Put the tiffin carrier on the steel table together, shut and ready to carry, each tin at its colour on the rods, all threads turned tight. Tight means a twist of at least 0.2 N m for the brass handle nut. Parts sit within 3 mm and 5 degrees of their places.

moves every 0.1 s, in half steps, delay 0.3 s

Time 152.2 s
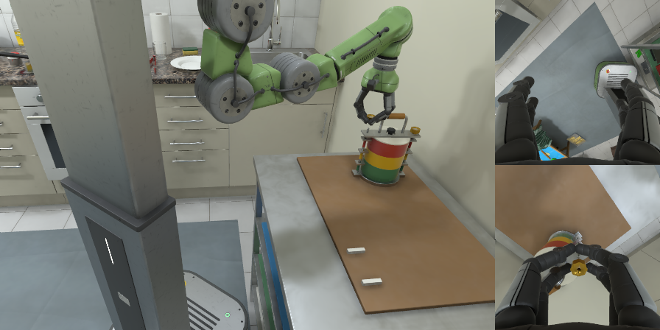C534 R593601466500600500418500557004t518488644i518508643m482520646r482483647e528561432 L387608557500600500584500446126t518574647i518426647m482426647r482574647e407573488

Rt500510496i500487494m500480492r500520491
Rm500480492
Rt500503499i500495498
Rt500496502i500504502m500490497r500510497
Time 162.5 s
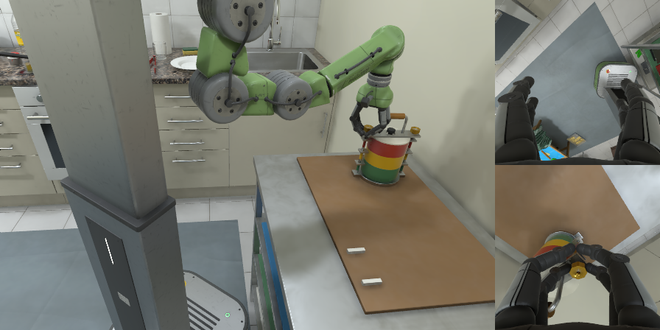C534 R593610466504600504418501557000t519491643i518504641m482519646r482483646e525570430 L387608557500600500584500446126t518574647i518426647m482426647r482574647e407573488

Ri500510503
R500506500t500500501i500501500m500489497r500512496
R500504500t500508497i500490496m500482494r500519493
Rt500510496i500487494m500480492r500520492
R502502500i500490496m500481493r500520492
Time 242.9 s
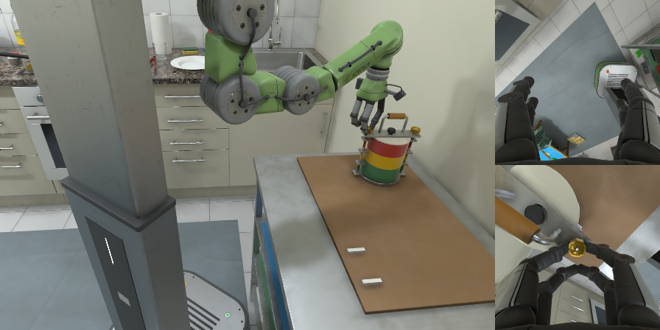C534 R593610473500600500421500438019t518483646i518518646m482505642r482495642e530570435 L387608557500600500584500446126t518574647i518426647m482426647r482574647e407572488

Ri497463480
R498498498i497463479
Ri497463479
Ri497463479
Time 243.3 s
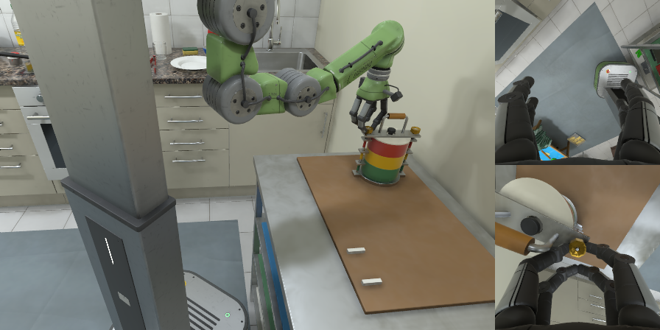C534 R593610474500600500414500450019t518483646i518518646m482505642r482495642e531571436 L387608557500600500584500446126t518574647i518426647m482426647r482574647e407572488

Ri497463479
Ri497463479
Rt501521491i497471486m500482490r500518490
R498494498t500507497i499489496m500494497r500506497
R498492498t500499500i500501500m500501500r500499500
R498492498500500500500t500499500i500501500m500501500r500499500
R498496498t500499500i500501500m500501500r500499500
R498502498500498500500t500498500i500501500m500502500r500498500
R498504498500490500500t500495500i500505500m500507501r500493501
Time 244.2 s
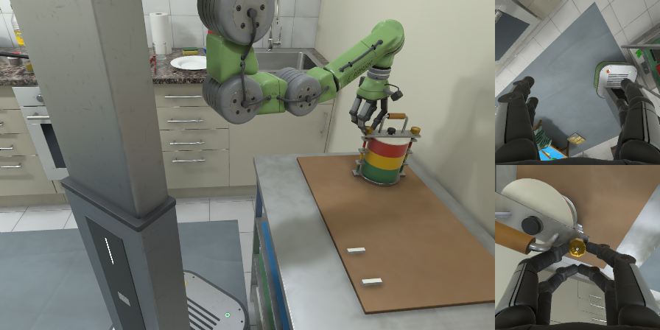C534 R593609474500600500413500450023t518481646i518520647m482507643r482494642e531571436 L387608557500600500584500446126t518574647i518426647m482426647r482574647e407572488

R495502493500450500500t500494500m500512503r500488503
R489502489500408500500t500497500i500503500m500512503r500487503
R488500483500386500500t501500500m500510503r500490503
R490502483500390500500t500502500
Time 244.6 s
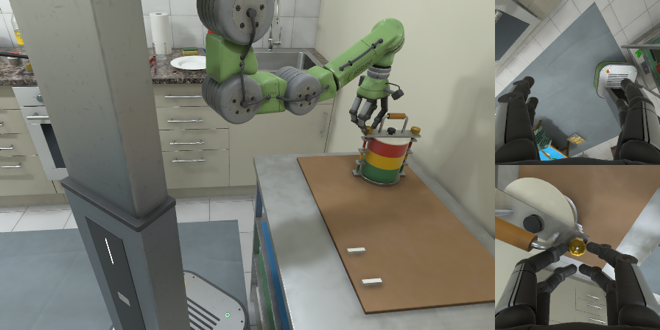C534 R593608473500600500422500437031t518476647i518523647m482513644r482487644e530569435 L387608557500600500584500446126t518574647i518426647m482426647r482574647e407572488

R495502489500430500500t500501500m500504501r500496501
R498502496500474500500
hold
hold
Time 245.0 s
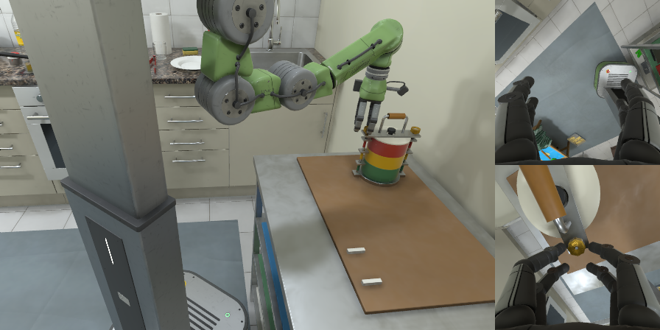C534 R591608471500600500482500402032t518476647i518524647m482523646r482478646e527566433 L387608557500600500584500446126t518574647i518426647m482426647r482574647e407572488

hold
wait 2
R500504498t500506500i500493500m500495500r500505500
R500508500502500498500t500511500i500488500m500489500r500511500
Rt500504499i500493498m500494499r500506499
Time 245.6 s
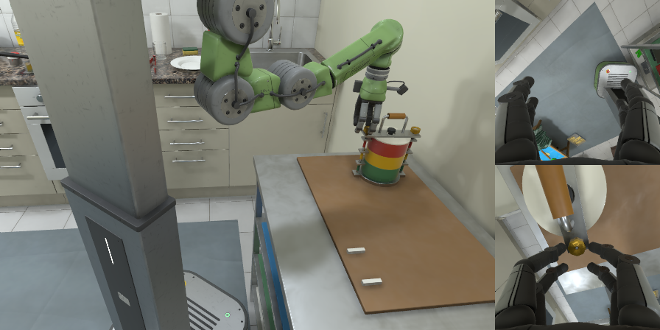C534 R591608471500600500484500401032t518476647i518524647m482524647r482476647e527566433 L387608557500600500584500446126t518574647i518426647m482426647r482574647e407572488

R498504500500502500500t500510496i500483493m500484494r500516494
Rt500519490i500470484m500474486r500526486
Rt500525487i500464480m500469482r500531482
R498502500m500479487r500521487
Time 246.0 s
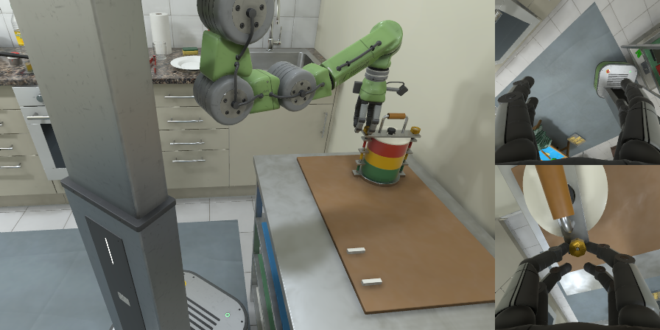C534 R591609471500600501484501401022t518481647i518519648m482516647r482484647e527566433 L387608557500600500584500446126t518574647i518426647m482426647r482574647e407572488

R498502500500506500500t500526487i500463479m500478487r500522487
R498504502500522500500t500526488
R500506504500540500500
R501506506500550500500
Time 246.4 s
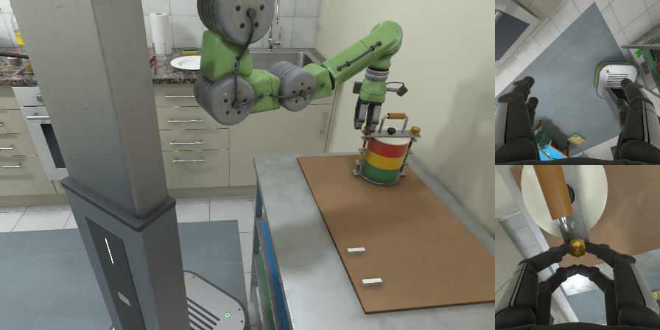C534 R591609471500600500483500402019t518483645i518518646m482505641r482495641e527567433 L387608557500600500584500446126t518574647i518426647m482426647r482574647e407572488

R501506506500550500500
R500506504500532500500
R498506502502514502500
hold
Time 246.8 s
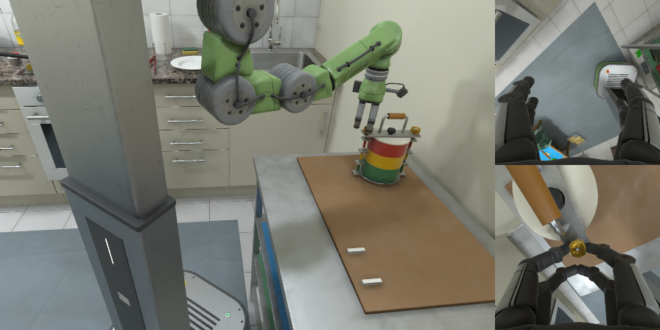C534 R592609472501600500456500410019t517483645i518518646m482505641r482495641e528568434 L387608557500600500584500446126t518574647i518426647m482426647r482574647e407572488

hold
hold
R498502500t501513495i500479492m500488494r500512494
R498500500500500500500t500499500i500499500m500499500r500501500
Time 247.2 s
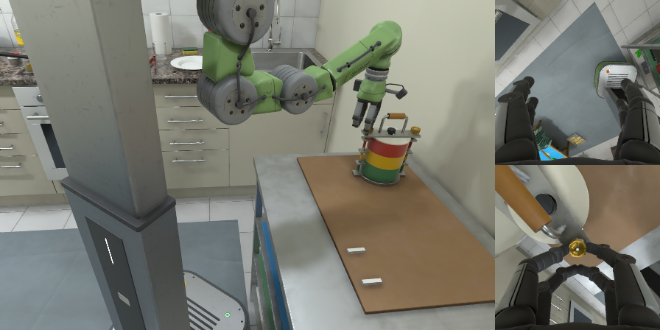C534 R592609472500600501448501415019t517483645i518518646m482505641r482495641e528569434 L387608557500600500584500446126t518574647i518426647m482426647r482574647e407572488

R498500500i500501500m500501500r500499500
Rt500499500i500501500m500501500r500499500
R498500498500500500500t500499500i500501500m500501500r500499500
R500496498t500498500i500501500m500502500r500498500
R500480498t501490500i500508499m500514502r500486502
R498464502t501484501i500514500m500522504r500478504
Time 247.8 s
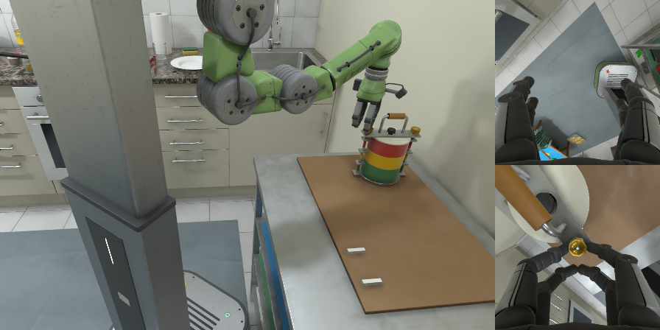C534 R592609473500600500448501415024t517481646i518521647m482507642r482493642e528569434 L387608557500600500584500446126t518574647i518426647m482426647r482574647e407572488

R491462511m500523504r500477504
R483468527t501493500m500517502r500484502
R469474549m500509501r500491501
R455478570
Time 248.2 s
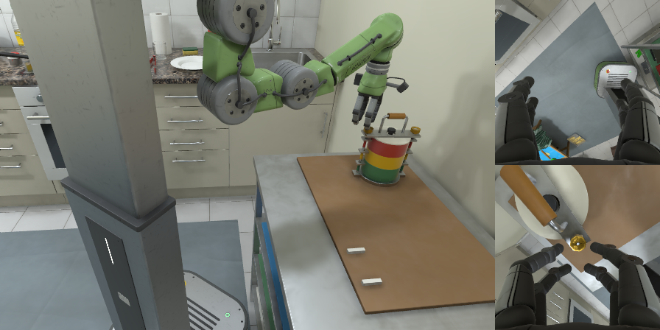C534 R591603474500600501448501415049t518467647i518532647m482526646r482474646e528564435 L387608557500600500584500446126t518574647i518426647m482426647r482574647e407572488

R448478584m500502500
R448478586r500498500
R455482570m500501500
R467486551r500499500
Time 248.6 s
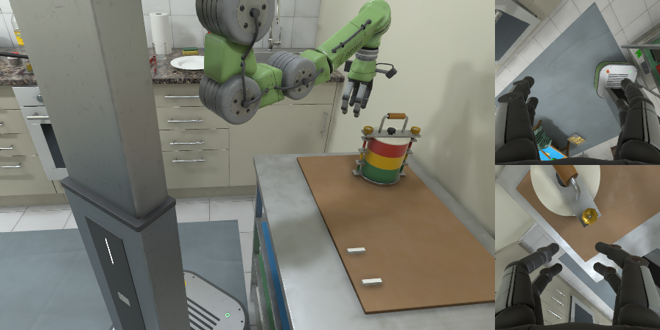C534 R583597487501600500448500415054t519465646i518535647m482534646r482466646e527561441 L387608557500600500584500446126t518574647i518426647m482426647r482574647e407572488

R479492530
R489496515
hold
hold
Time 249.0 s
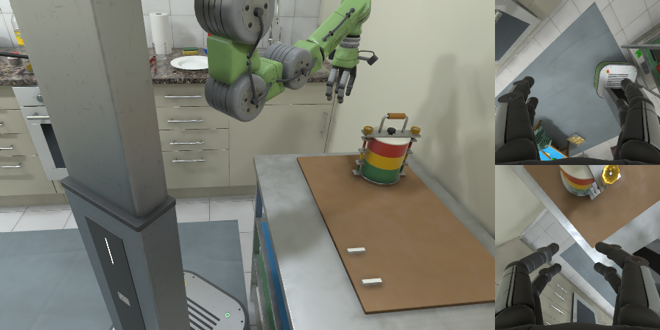C534 R576594499501600500448500415054t519465646i518535647m482535646r482465646e526559446 L387608558500600500584500446126t518574647i518426647m482426647r482574647e407572488

R500502498
hold
hold
hold
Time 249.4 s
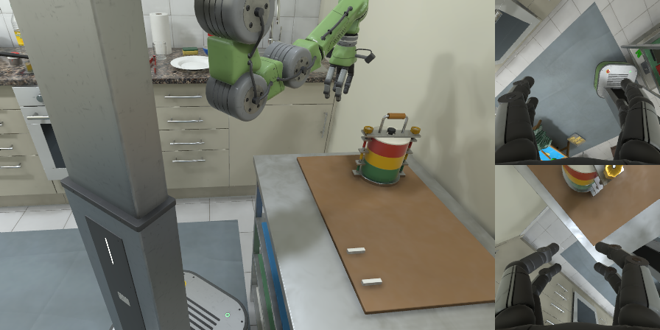C534 R575594500500600500448500415054t519465646i518535647m482535646r482465646e526558447 L387608557500600500584500446126t518574647i518426647m482426647r482574647e407572488

hold
hold
hold
hold
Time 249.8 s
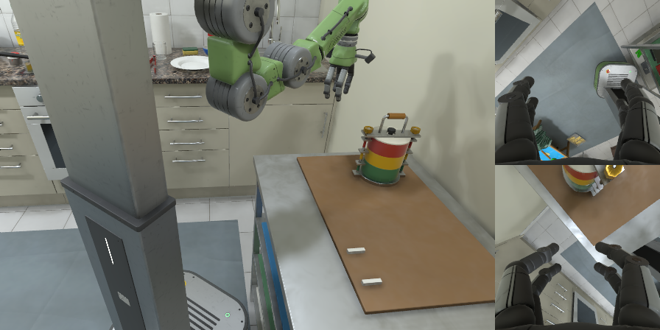C534 R575594501500600500448501415054t519465646i518535647m482535646r482465646e526558447 L387608557500600500584500446126t518574647i518426647m482426647r482574647e407572488

hold
hold
hold
hold
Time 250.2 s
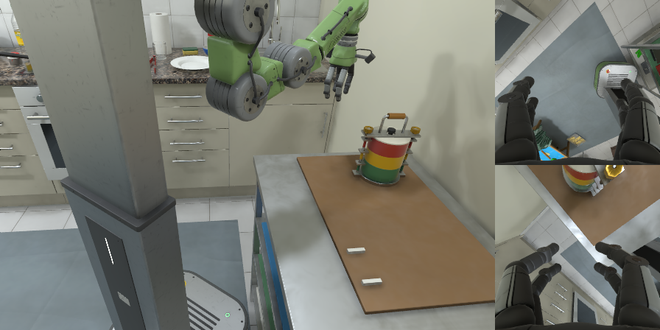C534 R575594501500600500448501415054t519465646i518535647m482535646r482465646e526558447 L387608557500600500584500446126t518574647i518426647m482426647r482574647e407572488

done
